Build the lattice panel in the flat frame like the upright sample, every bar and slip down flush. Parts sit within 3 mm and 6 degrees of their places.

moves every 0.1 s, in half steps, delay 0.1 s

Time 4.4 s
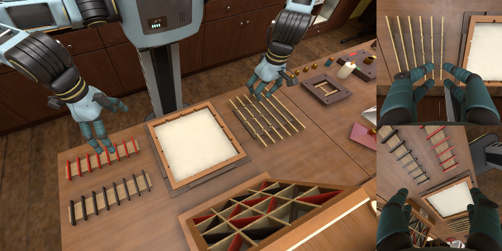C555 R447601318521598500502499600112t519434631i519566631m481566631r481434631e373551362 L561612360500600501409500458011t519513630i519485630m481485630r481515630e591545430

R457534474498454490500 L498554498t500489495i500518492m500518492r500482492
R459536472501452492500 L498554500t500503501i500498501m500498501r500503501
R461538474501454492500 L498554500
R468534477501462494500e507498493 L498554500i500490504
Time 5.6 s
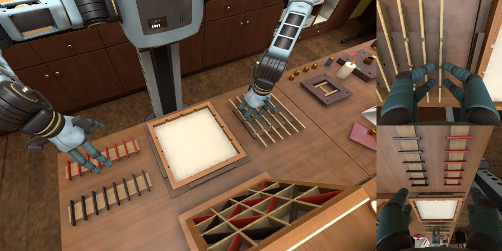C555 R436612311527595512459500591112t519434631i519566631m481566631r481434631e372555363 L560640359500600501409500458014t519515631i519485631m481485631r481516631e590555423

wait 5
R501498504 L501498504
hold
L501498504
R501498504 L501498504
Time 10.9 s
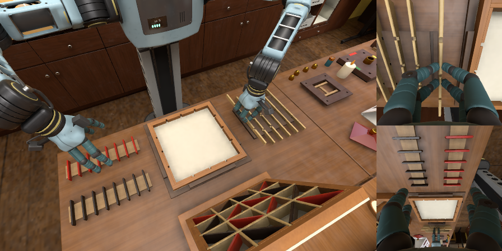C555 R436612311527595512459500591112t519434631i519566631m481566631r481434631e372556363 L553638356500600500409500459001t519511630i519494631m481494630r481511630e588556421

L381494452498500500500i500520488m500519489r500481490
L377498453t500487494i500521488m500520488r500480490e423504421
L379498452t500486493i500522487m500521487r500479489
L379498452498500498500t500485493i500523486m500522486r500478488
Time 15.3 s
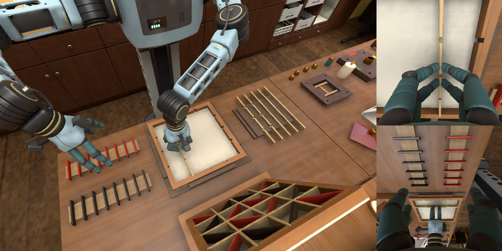C555 R436612311527595512459500591112t519434631i519566631m481566631r481434631e372556363 L491647330501600501409501459000t519510630i519495630m481495630r481510630e534570389

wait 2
Lt500482491i500529480m500528481r500472483
L500500502t500495498i500509496m500509496r500491497
Lt500501500i500499500m500499500r500501500
L500498502t500503500i500497500m500497500r500503500
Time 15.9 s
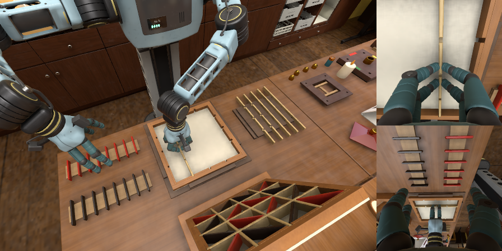C555 R436612311527595512459500591112t519434631i519566631m481566631r481434631e372556363 L491647330501600501409501459001t519511630i519494630m481494630r481511631e534570389

Lt500503500i500497500m500497500r500503500
L500492502
L501480504
L505468505t500499500r500500499
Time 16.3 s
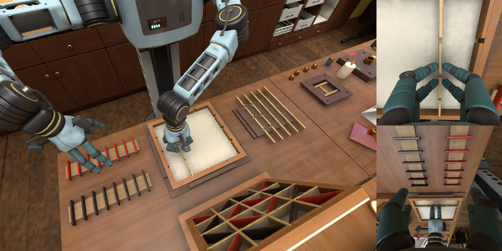C555 R436612311527595512459500591112t519434631i519566631m481566631r481434631e372556363 L490647330501600501409501459007t519514630i519490631m481491630r481514631e534570389

L520458511t500500501i500495500m500496500r500501500
L542456520m500495500
L572466533t500502501
L598480543i500497500m500497500
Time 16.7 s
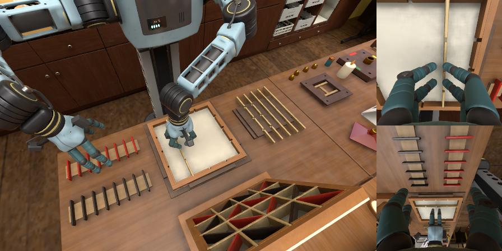C555 R436612311527595512459500591112t519434631i519566631m481566631r481434631e372556363 L494640332501600500409501459011t519514631i519487631m481487630r481514630e539566390

L613492551r500501501
L618498552m500499501e606476540
L618500552e599476547
L618500554
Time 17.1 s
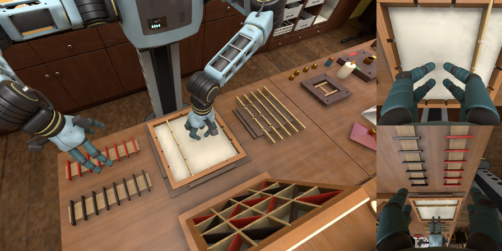C555 R436612311527595512459500591112t519434631i519566631m481566631r481434631e372555363 L513639339500600500409500459014t519515631i519485631m481485631r481515631e558560395

L618500552
L620500554
L620500552
L620500554
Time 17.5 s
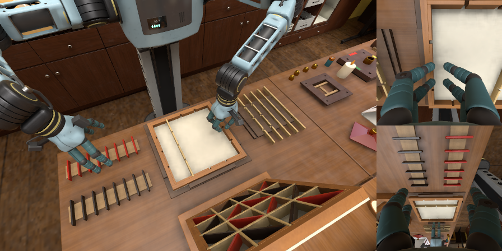C555 R436612311527595512459500591112t519434631i519566631m481566631r481434631e372555363 L533639348500600500409500459014t519515631i519485631m481485631r481515631e574557405

L618500552500500500500
L618500552
L618504552e550494575
L611510551e541500568
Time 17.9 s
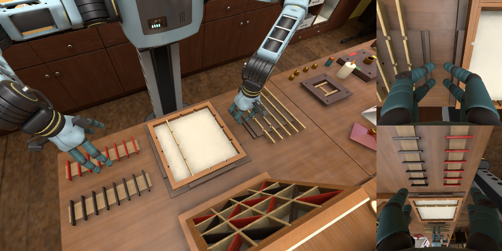C555 R436612311527595512459500591112t519434631i519566631m481566631r481434631e372556363 L553639356500600499409500459014t519515631i519485631m481485631r481515631e586556418

L587520539
L557530527
L529526514
L511514506
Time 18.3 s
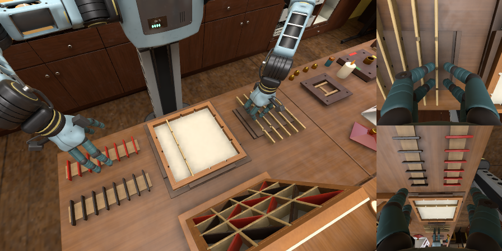C555 R436612311527595512459500591112t519434631i519566631m481566631r481434631e372556363 L567643363500600500409500459014t519515631i519485631m481485631r481515631e592557428

hold
hold
hold
hold
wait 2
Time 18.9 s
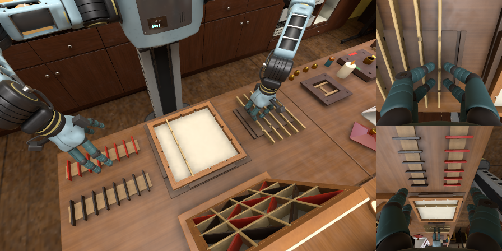C555 R436612311527595512459500591112t519434631i519566631m481566631r481434631e372556363 L568644363500600500409500459014t519515631i519485631m481485631r481515631e593558429

L500512502
L500524502
L500530502
L500526502
hold
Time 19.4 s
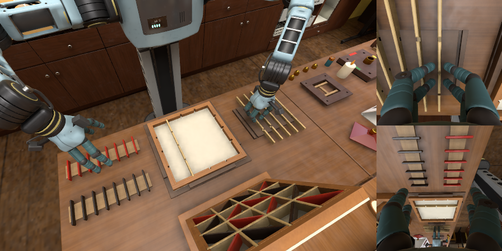C555 R436612311527595512459500591112t519434631i519566631m481566631r481434631e372556363 L568647363500600500409500459014t519515631i519485631m481485631r481515631e592559428

hold
hold
hold
L500500502t500495500i500504501m500506500r500494500
hold
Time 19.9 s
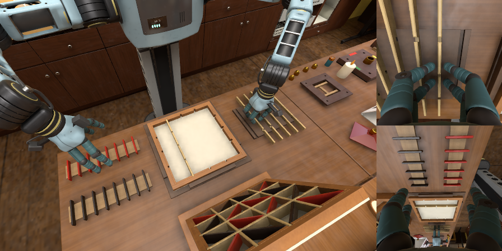C555 R436612311527595512459500591112t519434631i519566631m481566631r481434631e372556363 L568649363500600500409500459014t519515631i519485631m481485631r481515631e592560428

Lt500494500i500505500m500506500r500494500
Lt500494500i500506500m500506500r500494500
Lt500494500i500506500m500504500r500494500
Lt500498499i500501499m500503499r500498499
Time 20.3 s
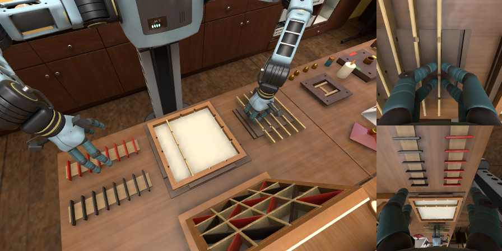C555 R436612311527595512459500591112t519434631i519566631m481566631r481434631e372556363 L568649363500600500409500459004t519509632i519489631m481490632r481510632e592560428

Lt500489494i500517491m500518490r500483491
Lt500479487i500531479m500533478r500469479
Lt500473481i500539469m500541467r500461468
Lt500474482i500538470m500539468r500462469
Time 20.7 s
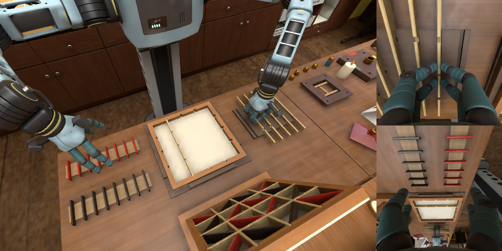C555 R436612311527595512459500591112t519434631i519566631m481566631r481434631e372556363 L568649363500600500409500459000t519507631i519491631m481491631r481508631e592560427

L500490502i500538471m500539469r500463470
L500474502t500475484
L494454501
L485440496
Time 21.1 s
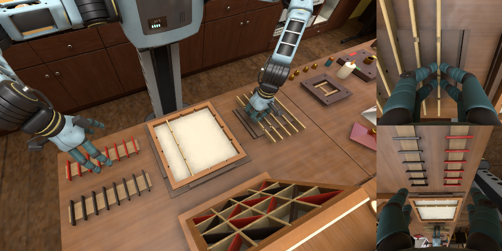C555 R436612311527595512459500591112t519434631i519566631m481566631r481434631e372556363 L568647363500600500409500459000t519507630i519491631m481492631r481507631e592560428

L461442486
L431458473
L407476462e461488433
L394488456e452490425
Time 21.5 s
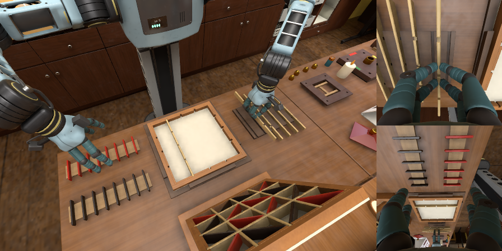C555 R436612311527595512459500591112t519434631i519566631m481566631r481434631e372556363 L562638361500600500409500459000t519507630i519491631m481492631r481507631e591556426

L390494455498500500500
L388498455
L388498457
L390500457
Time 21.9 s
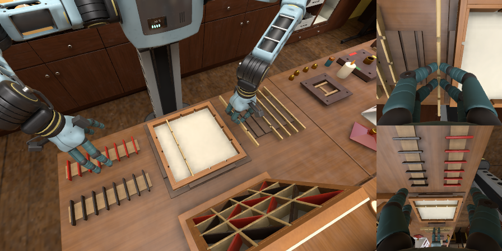C555 R436612311527595512459500591112t519434631i519566631m481566631r481434631e372556363 L544637352501600500409501459000t519507630i519491631m481492631r481507631e582555413

L390500457496500501500
L390500455
L390500455
L390500457
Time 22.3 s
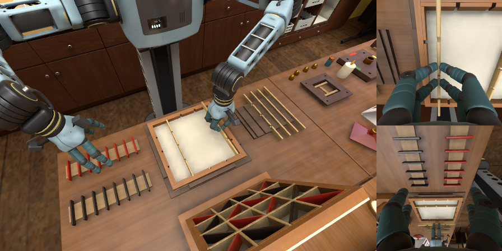C555 R436612311527595512459500591112t519434631i519566631m481566631r481434631e372556363 L525637344501600499409500459000t519507630i519491631m481492631r481507631e570557402

L403506463
L427516471
L455520483
hold
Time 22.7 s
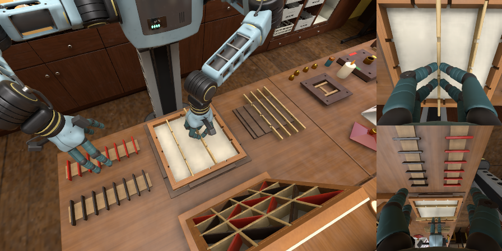C555 R436612311527595512459500591112t519434631i519566631m481566631r481434631e372556363 L509638338501600499409500459000t519507630i519491631m481492631r481507631e555560394

hold
hold
hold
hold
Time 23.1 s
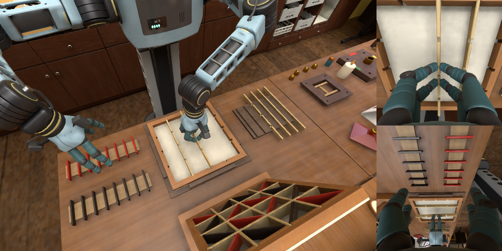C555 R436612311527595512459500591112t519434631i519566631m481566631r481434631e372556363 L505640336501600498409500459000t519507630i519491631m481492631r481507631e553562393

hold
Lt500476485i500538470m500540468
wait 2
L501500504498500498500
L501504504
L501508504
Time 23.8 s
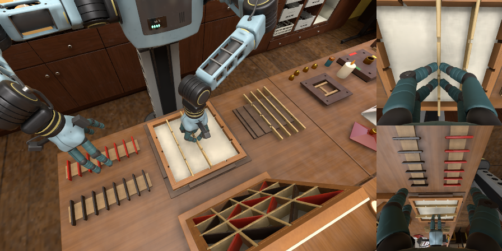C555 R436612311527595512459500591112t519434631i519566631m481566631r481434631e372556363 L505640336501600498409500459000t519507630i519491630m481492631r481507631e553562393

L501510504
L501510504
L499508506
L499506508
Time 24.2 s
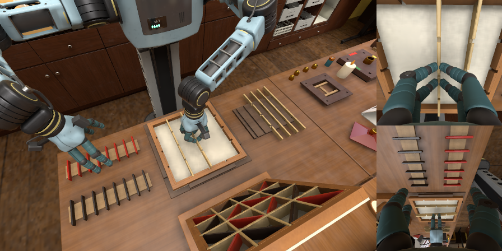C555 R436612311527595512459500591112t519434631i519566631m481566631r481434631e372556363 L505642336501600497409500459000t519507630i519491630m481492631r481507631e553563393

L499506506502500500500
L501508504504500501500
L500510502
L502510502502500502500
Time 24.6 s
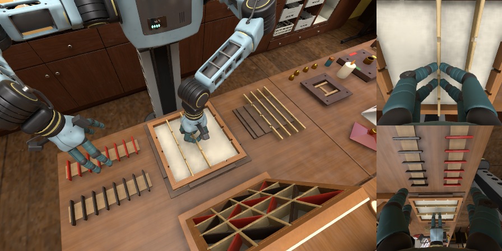C555 R436612311527595512459500591112t519434631i519566631m481566631r481434631e372556363 L505644337501600499409501459000t519507630i519491630m481492631r481507631e552563392

L502510502
L502512502
L500514502
L500514502
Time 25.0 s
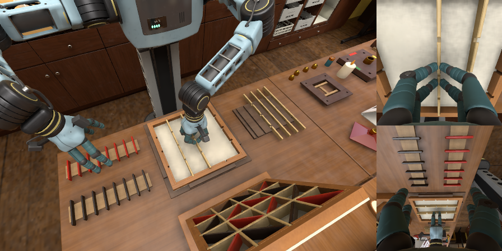C555 R436612311527595512459500591112t519434631i519566631m481566631r481434631e372556363 L505645337501600500409500459000t519507630i519492630m481492631r481507631e552565392

L501510504
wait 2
L503502504500500500500t500483491i500529481m500531480r500472482
L502500502t500495498i500509496m500510496r500491496
Lt500501500i500499500m500499500r500501500
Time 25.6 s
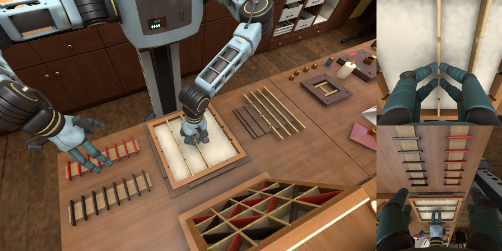C555 R436612311527595512459500591112t519434631i519566631m481566631r481434631e372556363 L505647337500600500409500459000t519507630i519491630m481492631r481507631e551566392

L500498502t500503500i500496500m500496500r500503500
L501496504t500505500i500495500m500494500r500506500
L501494504t500506500i500494500m500494500r500507500
L501482504i500496500m500496500r500505500
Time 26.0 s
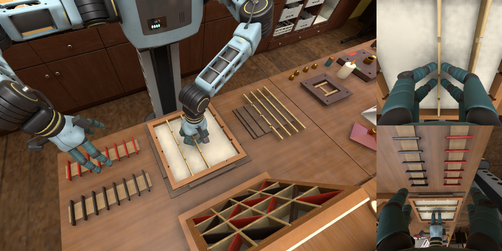C555 R436612311527595512459500591112t519434631i519566631m481566631r481434631e372556363 L505647337501600500409500459008t519512630i519487631m481487631r481512631e551566392

L505470503i500498500
L522458511
L544456519e543464517
L576466534
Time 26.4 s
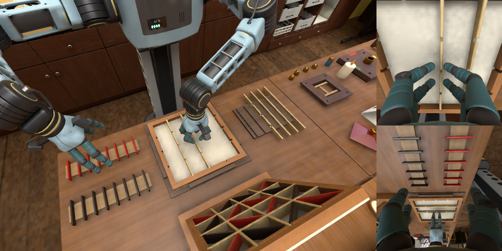C555 R436612311527595512459500591112t519434631i519566631m481566631r481434631e372556363 L506642337501600500409500459015t519515631i519484631m481484631r481516631e553564393

L602482544
L620494554
L626498555
L626500555
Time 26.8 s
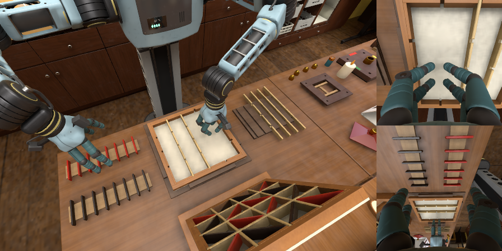C555 R436612311527595512459500591112t519434631i519566631m481566631r481434631e372555363 L521639343500600499409500459015t519515631i519484631m481484631r481516631e567558400

L626500555
L626500555
L625500557
L624500555e557494580
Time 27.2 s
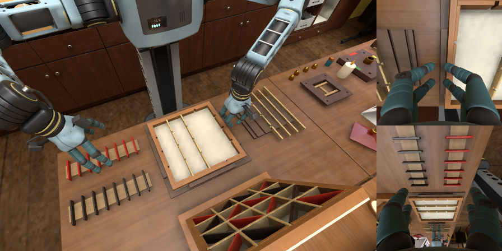C555 R436612311527595512459500591112t519434631i519566631m481566631r481434631e372555363 L542639352500600499409500459015t519515631i519484631m481484631r481516631e582556412

L624502555e549494579
L624504555
L620508552
L594520542
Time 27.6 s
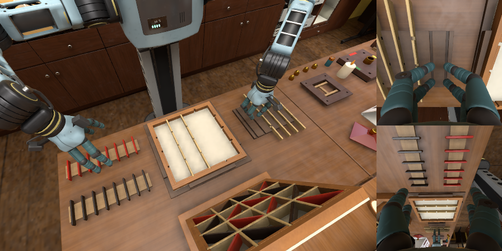C555 R436612311527595512459500591112t519434631i519566631m481566631r481434631e372556363 L563639361500600499409500459015t519515631i519484631m481484631r481516631e592556427

L563528528
L531526515
hold
hold
